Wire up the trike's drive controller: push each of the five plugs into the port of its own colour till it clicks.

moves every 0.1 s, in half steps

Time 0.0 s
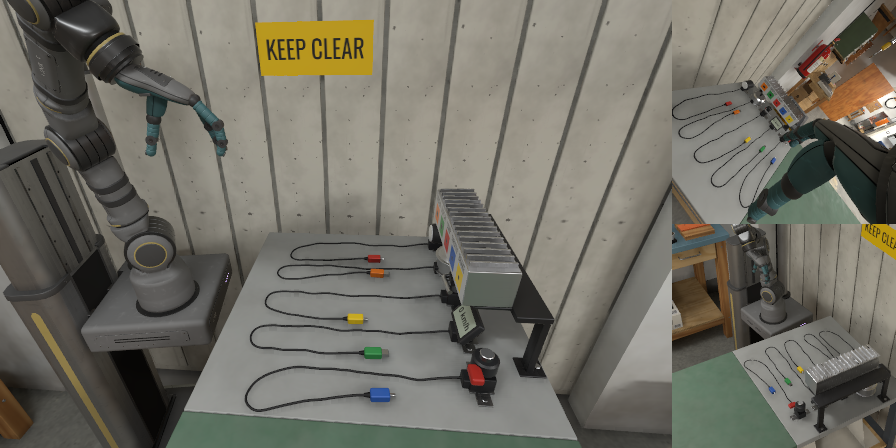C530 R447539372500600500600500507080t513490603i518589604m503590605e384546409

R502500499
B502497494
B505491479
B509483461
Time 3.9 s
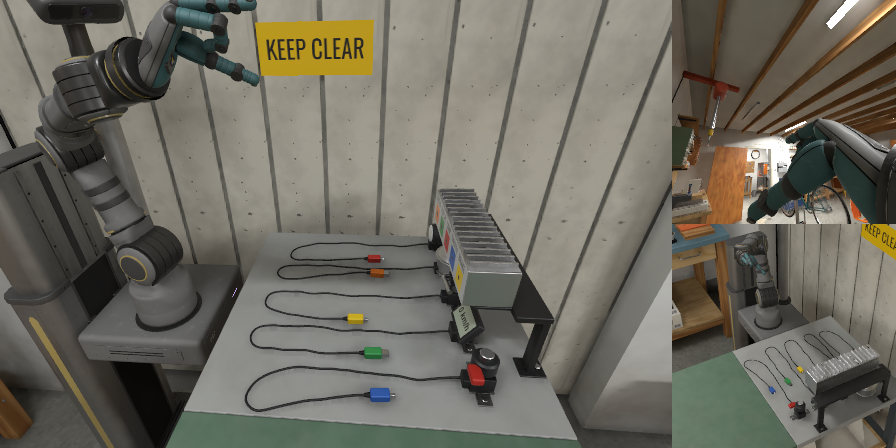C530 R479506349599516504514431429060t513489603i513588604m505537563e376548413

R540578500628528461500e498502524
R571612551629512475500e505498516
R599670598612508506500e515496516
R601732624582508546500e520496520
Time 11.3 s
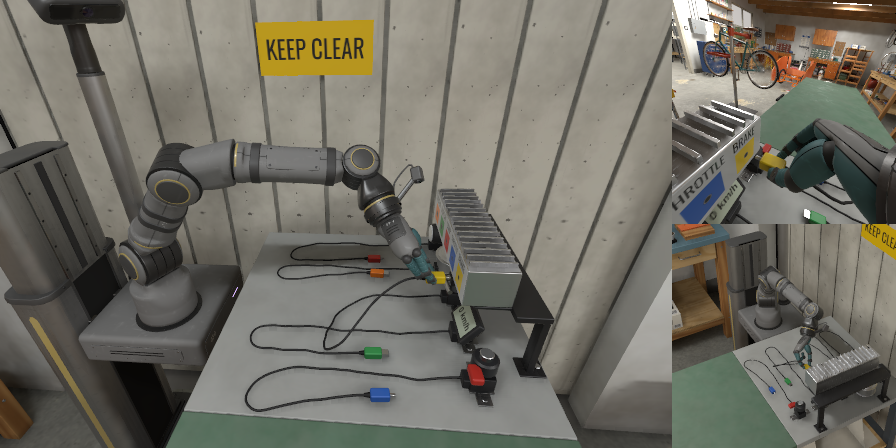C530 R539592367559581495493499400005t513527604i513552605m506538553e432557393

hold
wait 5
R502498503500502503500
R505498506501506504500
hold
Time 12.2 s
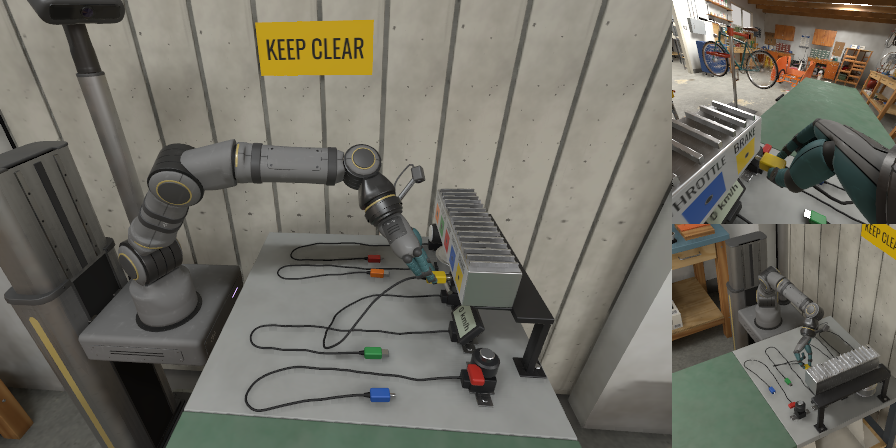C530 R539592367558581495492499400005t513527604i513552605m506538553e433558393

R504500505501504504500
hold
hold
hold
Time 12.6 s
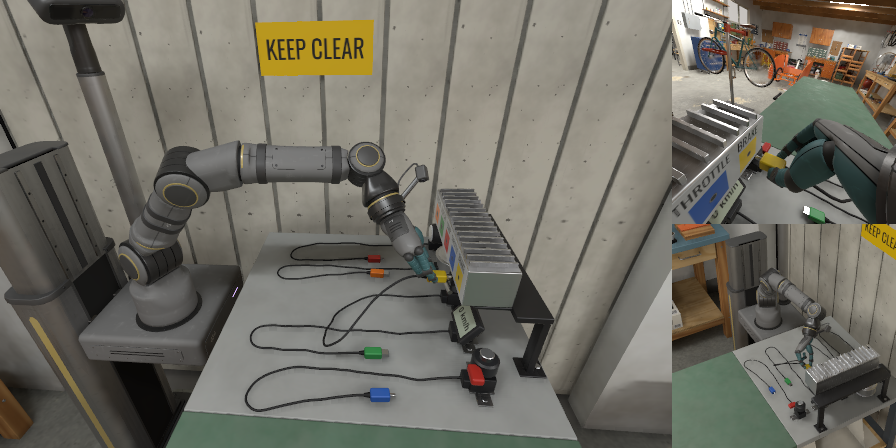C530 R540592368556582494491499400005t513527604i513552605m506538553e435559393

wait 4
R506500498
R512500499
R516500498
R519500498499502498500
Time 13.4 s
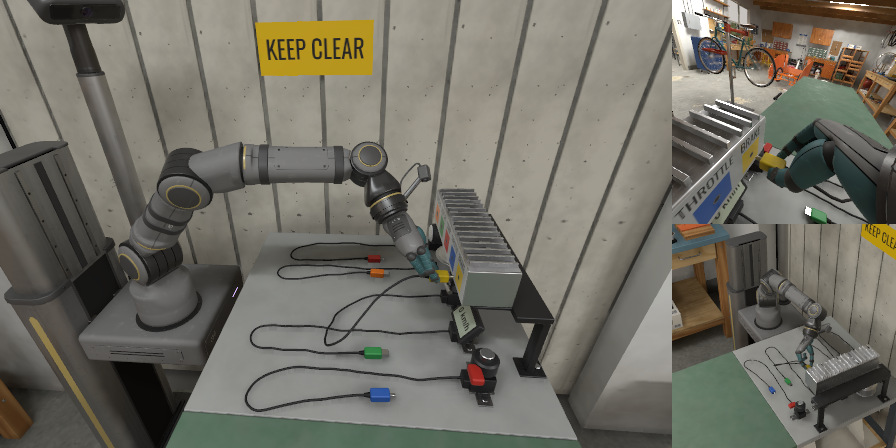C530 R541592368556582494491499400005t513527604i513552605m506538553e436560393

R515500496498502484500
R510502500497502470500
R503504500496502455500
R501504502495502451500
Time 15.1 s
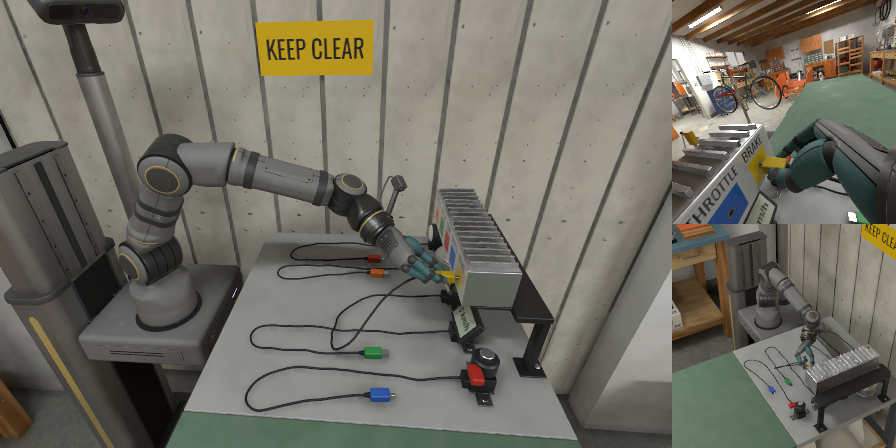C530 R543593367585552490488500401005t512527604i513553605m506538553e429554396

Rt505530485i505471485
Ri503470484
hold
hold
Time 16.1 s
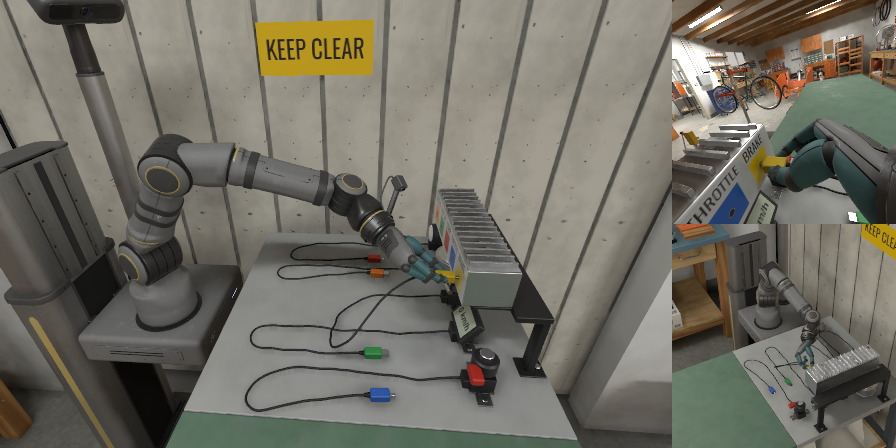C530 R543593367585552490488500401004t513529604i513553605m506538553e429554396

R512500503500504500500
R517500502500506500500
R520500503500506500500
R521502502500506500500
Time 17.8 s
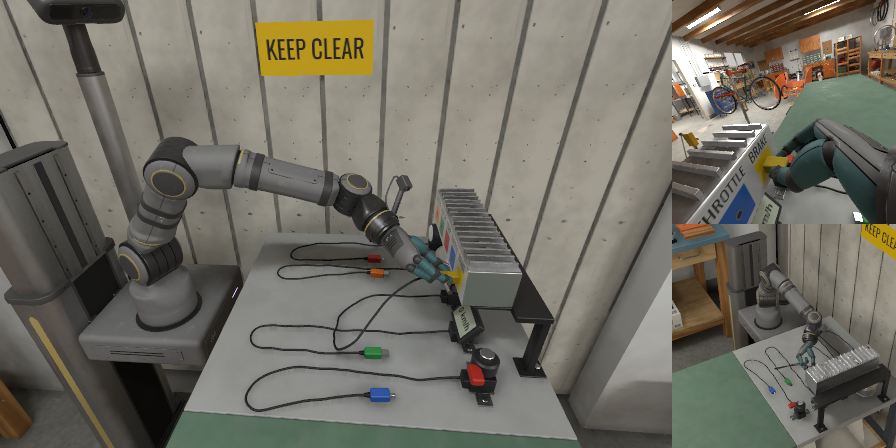C530 R545593367585552489488500401003t512530603i513553605m506538553e431555396

hold
hold
hold
R503500500t503522490i504476489
R506500501t501508498i501491498
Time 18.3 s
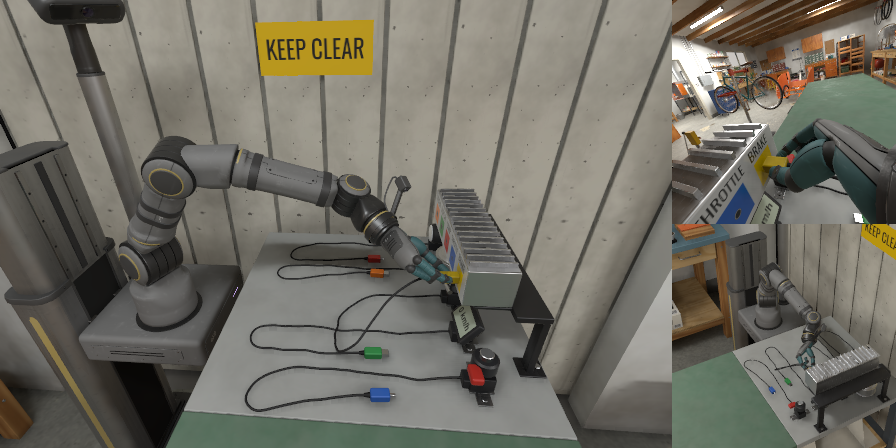C530 R545593367585552490489500401003t512529603i513553605m506538553e430555396

R503500500t500499500i500501500
Rt500499500
R500498500t500499500i500502500
R497494500t500498500
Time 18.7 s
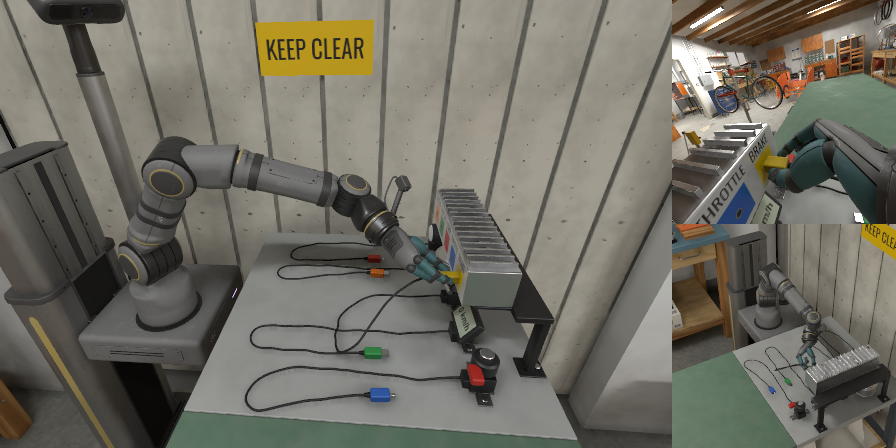C530 R545593368585552490489500401007t511527604i513556605m506538553e430555396

R486482501501500504500t501493500i501505500m500500501
R467468500502500509500t501489500i500509499m500499505
R433460498502498516500i500507500m500498506
R400460493501498522500i500502500m500499506
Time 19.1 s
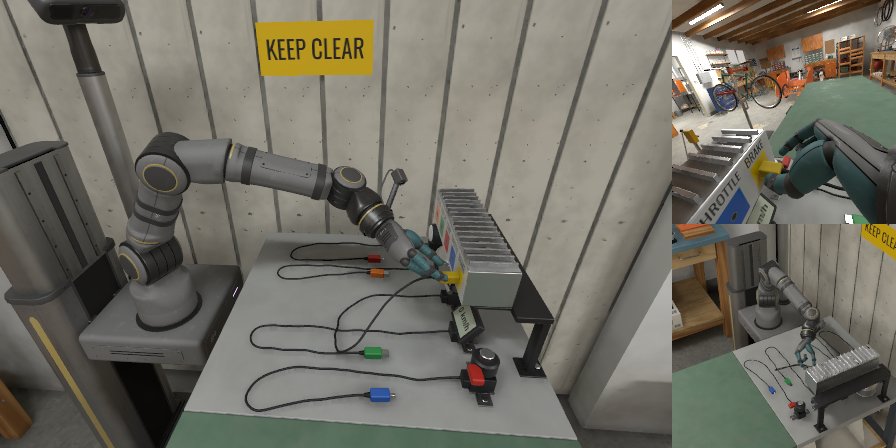C530 R541589368583555491489500401019t512518604i513564605m506537557e426552397

R374478485502498526500i500499500m500500505
R360498480503498528500t501499501
R355518477504498529500
R355530474504498529500
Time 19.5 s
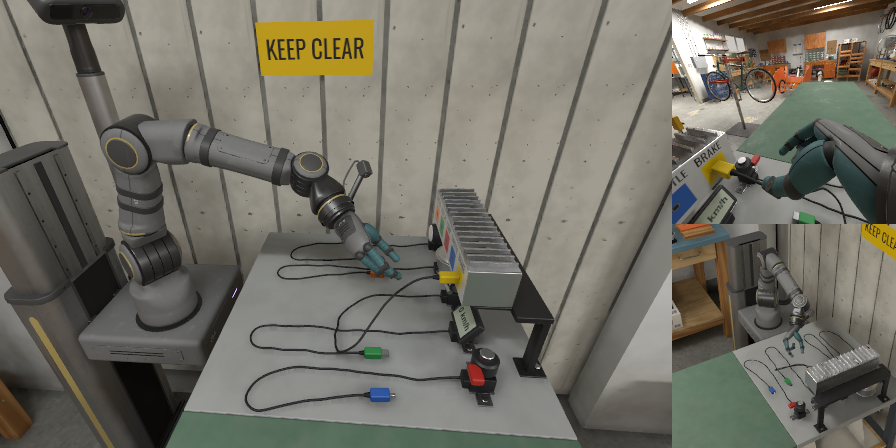C530 R521587365575566493491500400021t513516604i513563605m506537562e410546405

R361544475503498528500
R375554477503498528500
R410560483502498523500
R447556490502498519500
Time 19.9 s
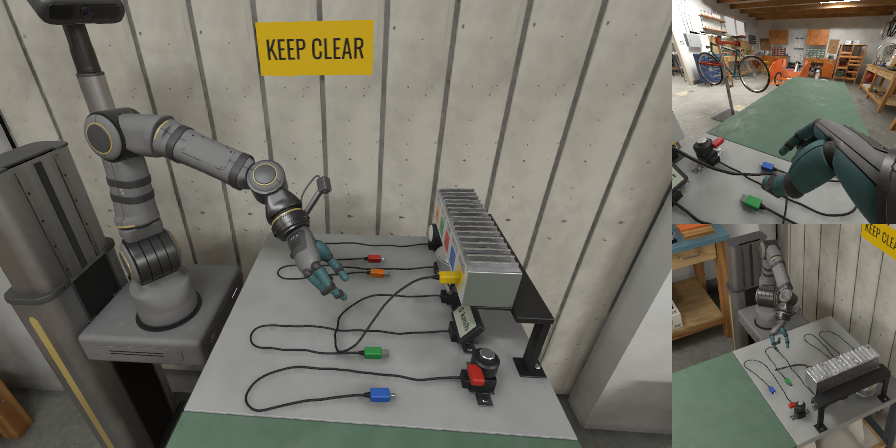C530 R500595362565576495492500400021t513516605i513563605m506537562e398545416

R478542494
hold
R499510498
hold
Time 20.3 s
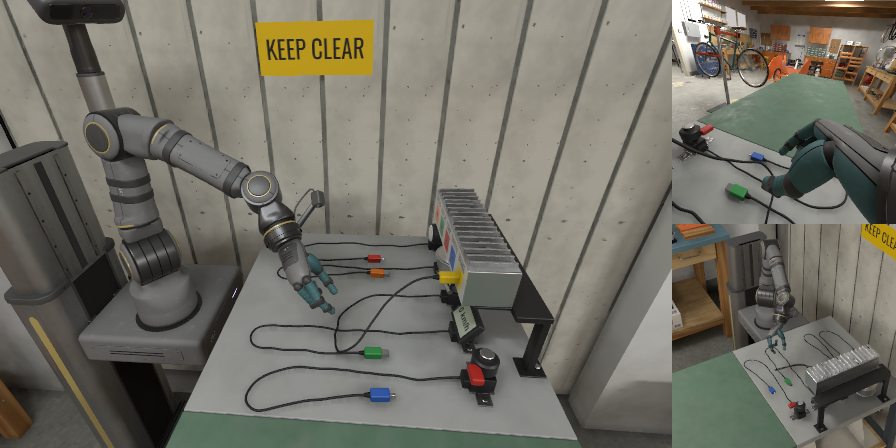C530 R497600361561579495493500400021t513516605i513563605m506537562e397545416

hold
hold
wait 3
R510514503
R519532506500498500500
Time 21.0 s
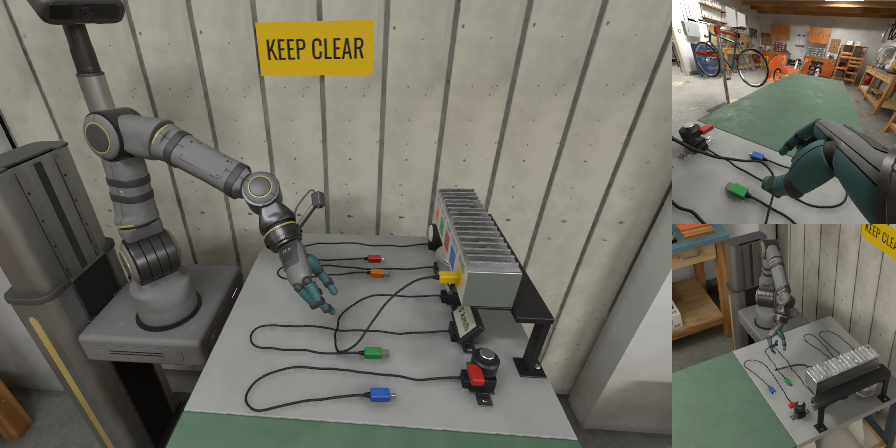C530 R498601362561579495492500400021t513516605i513563605m506537562e398545416

R534558512500494500500
R545580513500492500500
R547592509
R544594505
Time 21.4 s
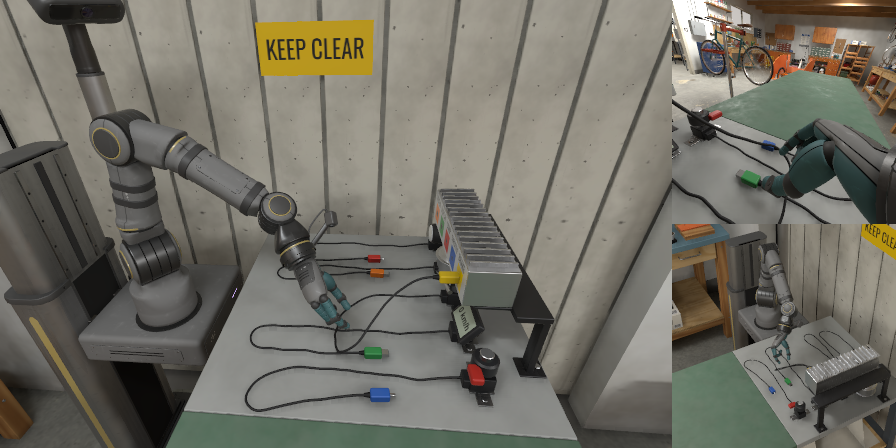C530 R504613363561579497495500400021t513516605i513563605m506537562e404545409

R533580500502498499500
R523562498
R513538498
hold
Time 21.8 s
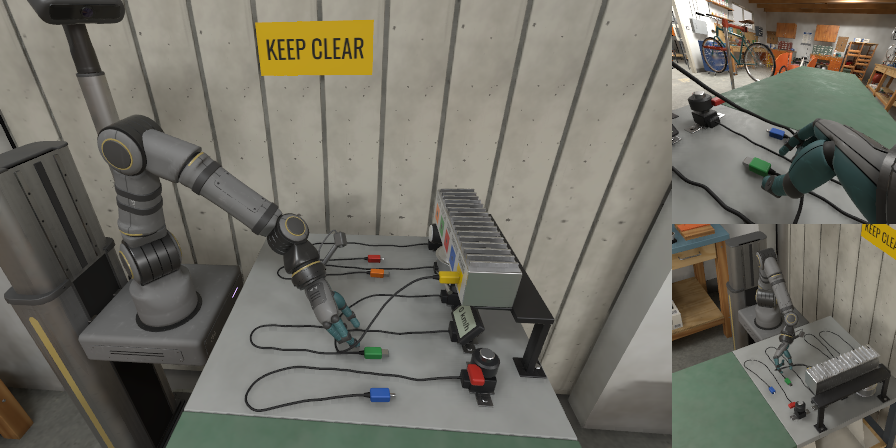C530 R508622363562579498496500400021t513516605i513563605m506537562e411546402

hold
hold
hold
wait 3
R511510492t500502499
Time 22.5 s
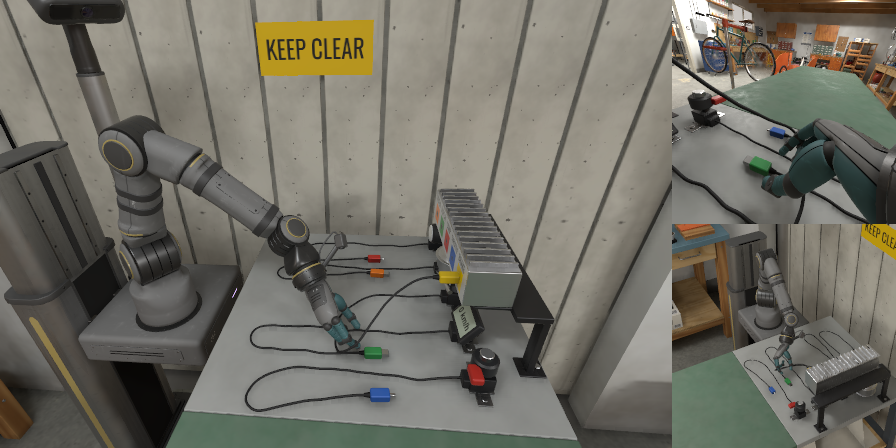C530 R508623363562579498496500400021t513516605i513563605m506537562e412547402

R522522486t500506499i500496500
R528532484t500502500i500499500
R529534486t500504500i500496500
R526532491t500503500i500496500
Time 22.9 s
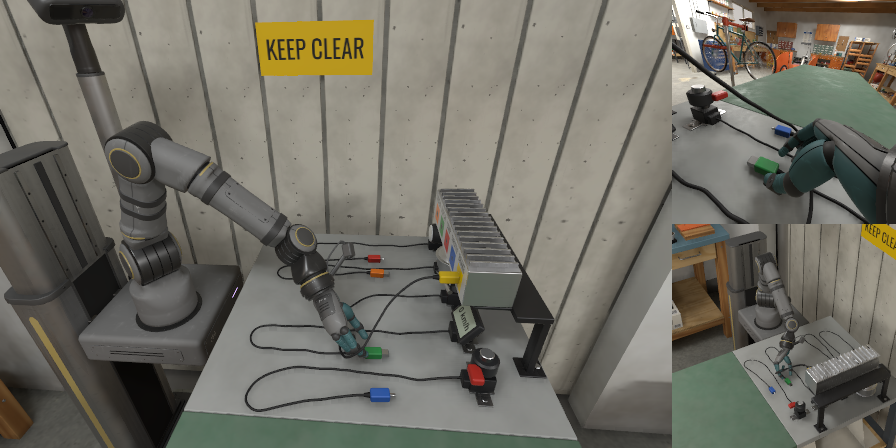C530 R512627361562579498496500400015t513520604i513560605m506537562e416548398

R521530494t500504500
R513522498t499504500i499496500
Ri499496500
Rt500503500i500496500
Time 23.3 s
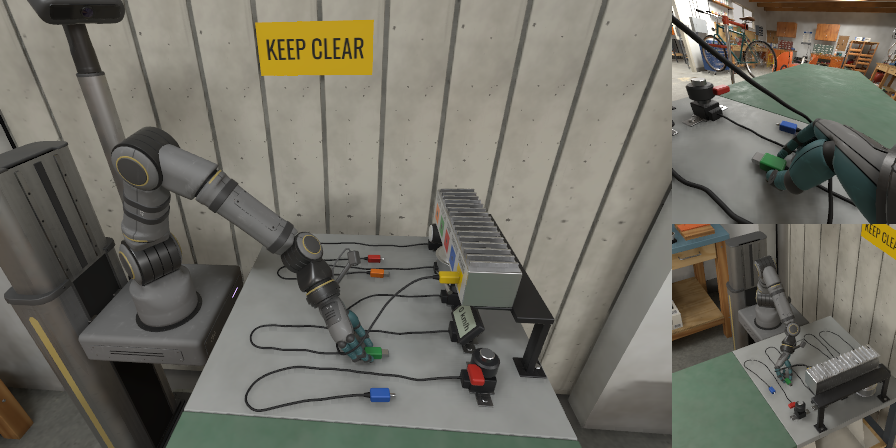C530 R514631361562579498496500400008t512524604i513555605m506537562e420550395

Rt500503500i500495500
Rt500504500i500495500
Rt500503499i500496499
R497496500t501509498i502490497m500500499
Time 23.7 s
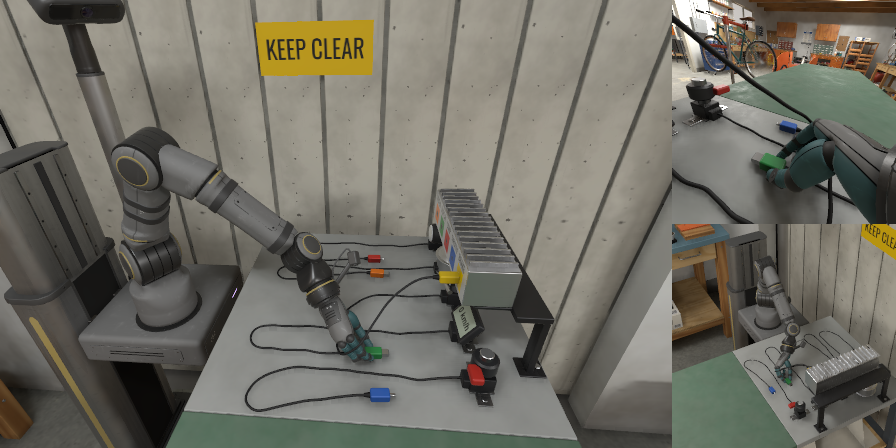C530 R514631361562579498496500400006t513525605i513553606m506537562e420550395

R488482501t501515496i502485495m500500497
R476462505t501515495
R467428512i502486495m500500497
R460398517m500500497
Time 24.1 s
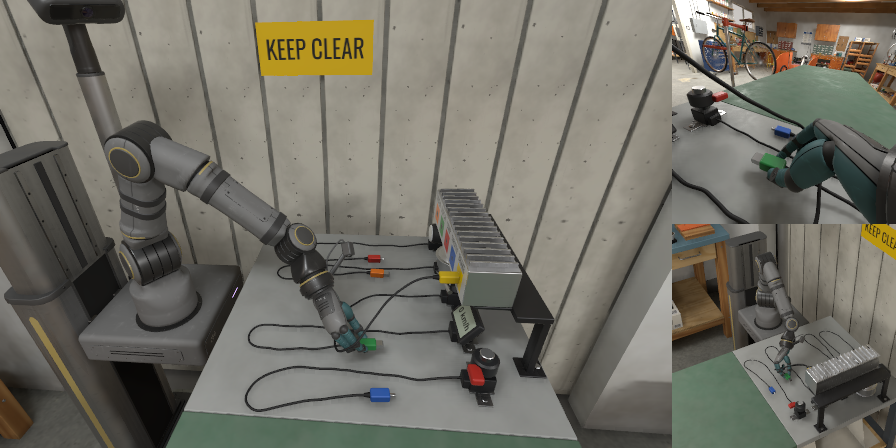C530 R511626361562579498496500400005t512527604i513552605m506537559e416548398

R466372518
R476358515m500500497
R491352522
R505358536
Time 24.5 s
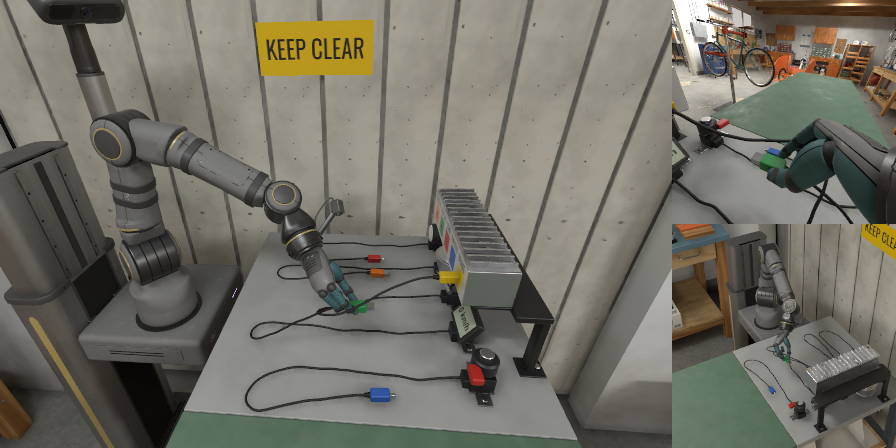C530 R506603364562579497496500400005t512527604i513552605m506537555e405545409

R527386565501500502500m500500498
R550418593501502502500
R568452614500504503500
R580474625498506501500m500501498
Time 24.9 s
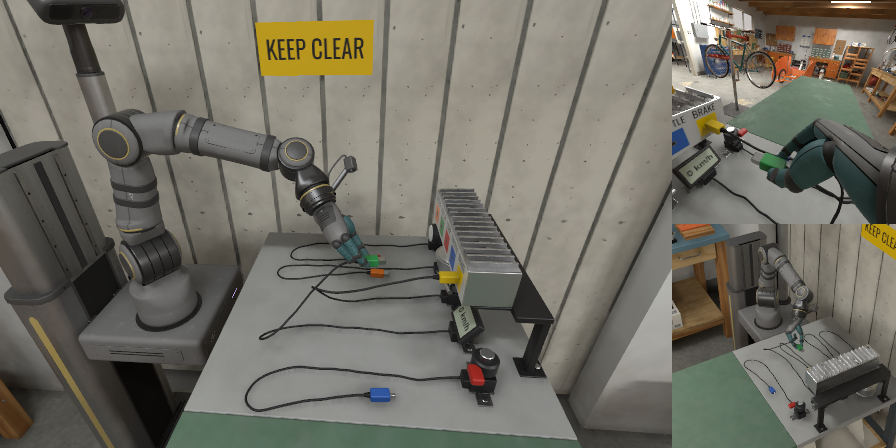C530 R514590378561579497495500400005t512527604i513552605m506537554e405545410

R583486630e597522452
R583492630499506498500
R582494626500506500500
R581498614
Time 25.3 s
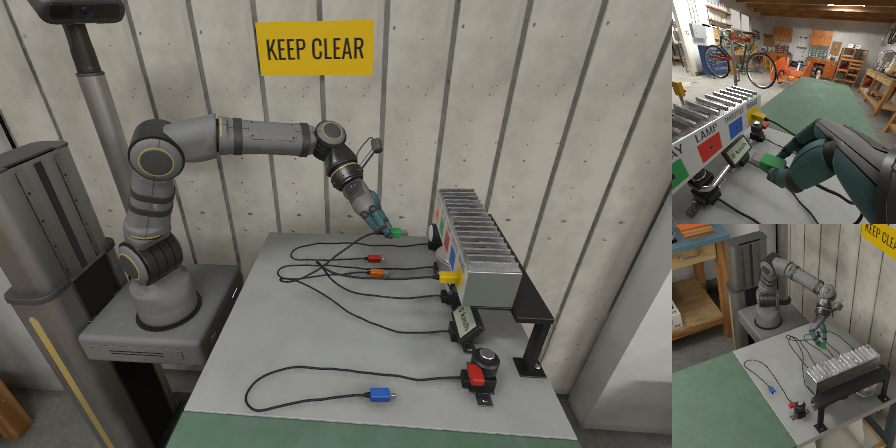C530 R526588398560580494492499400005t512527604i513552605m506538552e421549403

R580508593500504500500
R579518565
R572524539
R560524517
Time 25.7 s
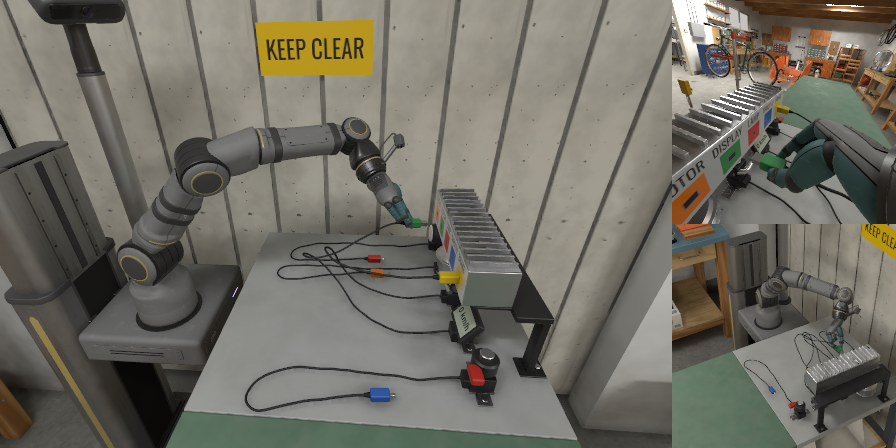C530 R538591409560580493490499400005t512527604i513552605m506538552e438558405

R539518505
R522510499
hold
hold
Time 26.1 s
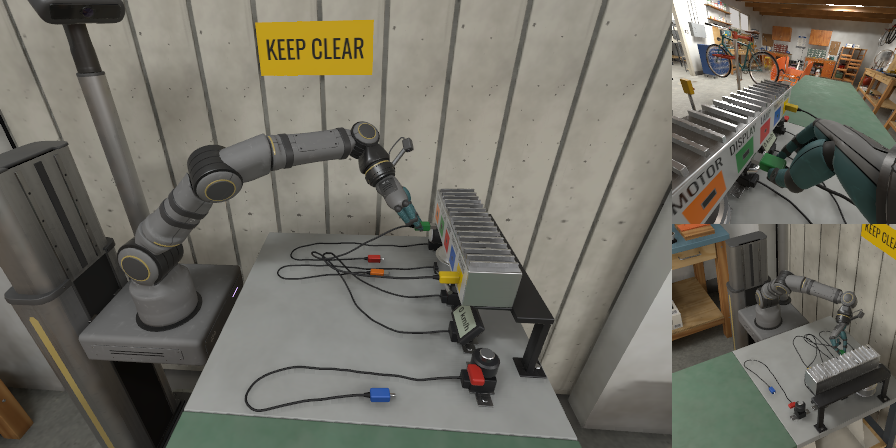C530 R542593409560580493490499400005t512527604i513552605m506538552e443562407

hold
hold
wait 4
R507498500498502501500
R513496500
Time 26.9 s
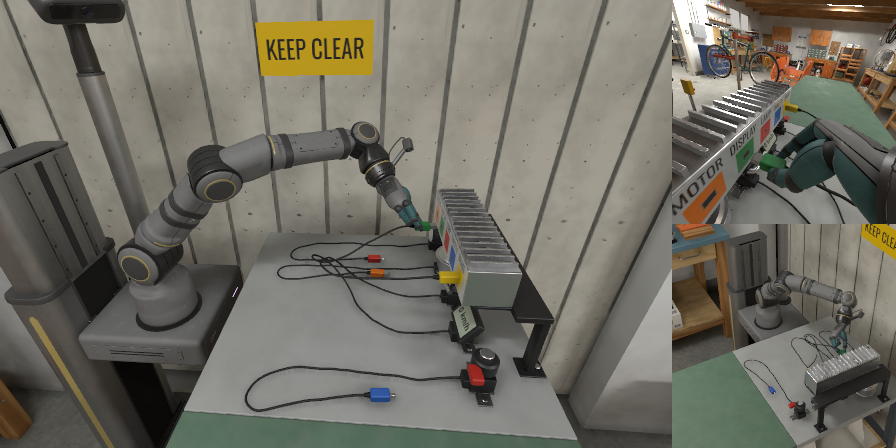C530 R542593409560579493490499400005t512527604i513552605m506538552e443563407

R517496500
R519498498499502498500
R516500498499502486500
R512504499497502470500
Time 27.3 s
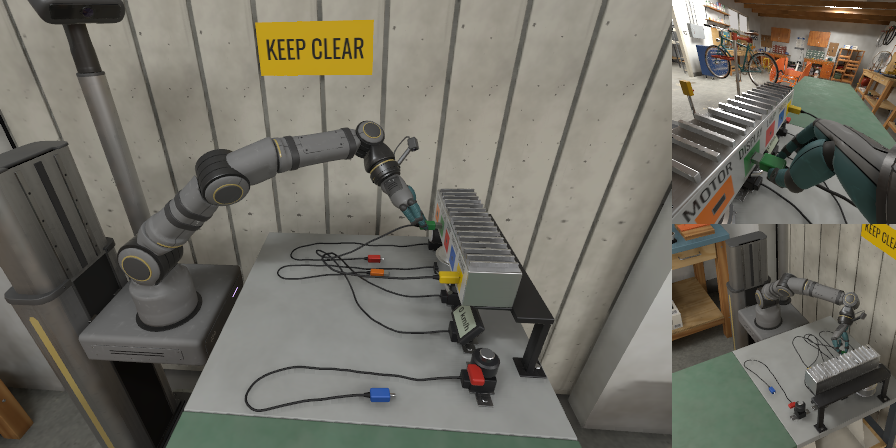C530 R545592409561579492489498401005t512527604i513552605m506538552e446565408

R507504500496502455500
R502506499497502450500
R503506500496500448500
R502506499495500451500
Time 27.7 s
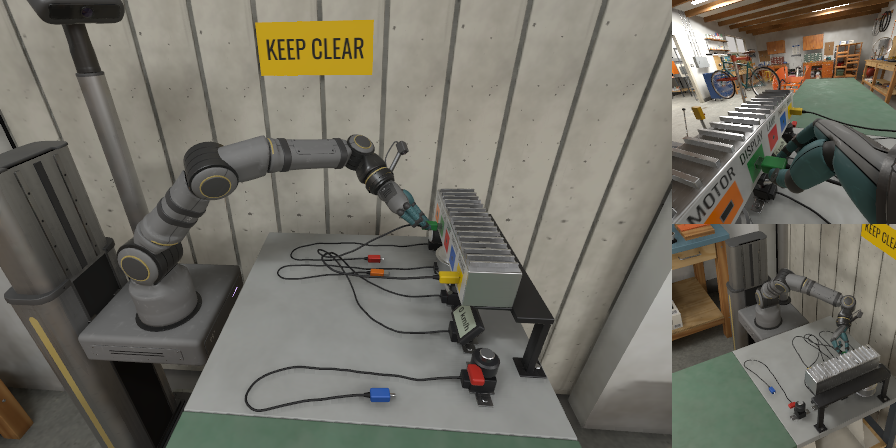C530 R546592409578562489487499401005t511527604i513552605m506538552e441561407

R502506499498500464500
R503504500499500478500t504513496
hold
R504500499
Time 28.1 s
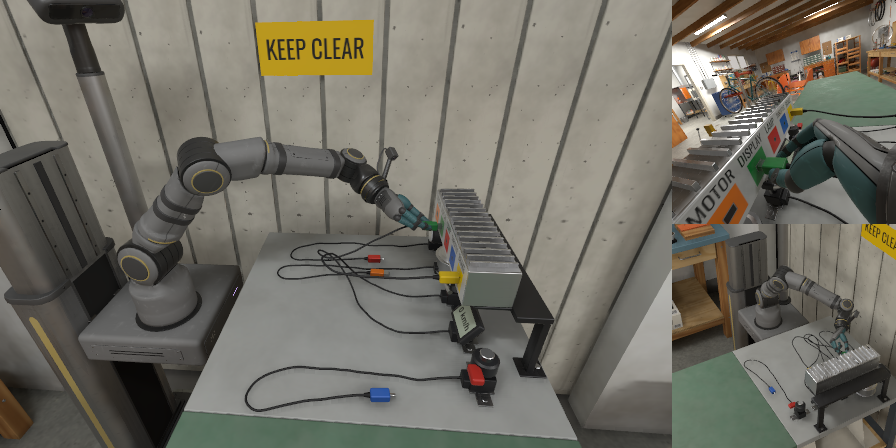C530 R546593409586549489487500401005t511527604i513552605m506538552e439559407

hold
hold
Rt505521492i504478491m500500501
Rt506531485i506469483
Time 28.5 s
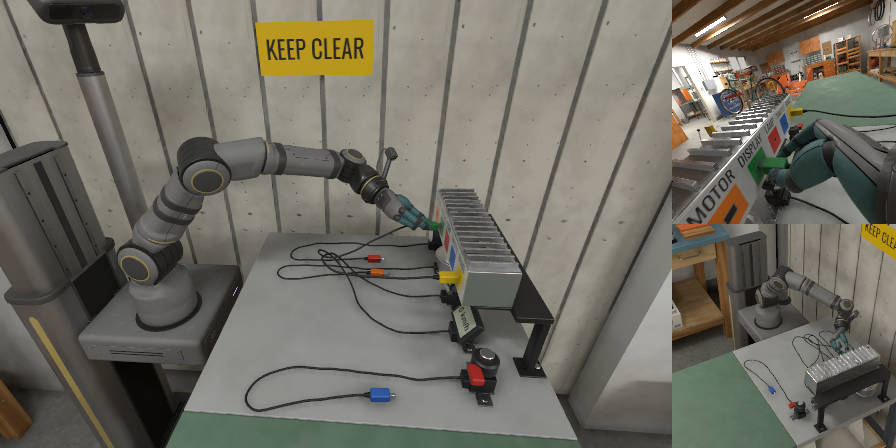C530 R546593409587549489487499401005t511527604i513552605m506538552e438559407

Ri507469483
Rt506531485i506468483
hold
Ri507469483
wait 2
R507500500
R510500500500502500500
R514500499
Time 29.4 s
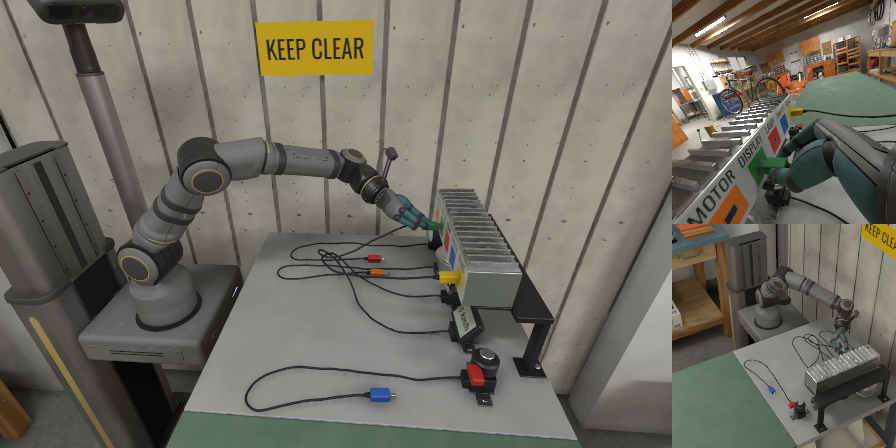C530 R546593409587548488487499401004t511528604i513552605m506538553e439559407

R517502500500504500500
R520502500500504500500
R521502502500506500500
R523502500500506500500
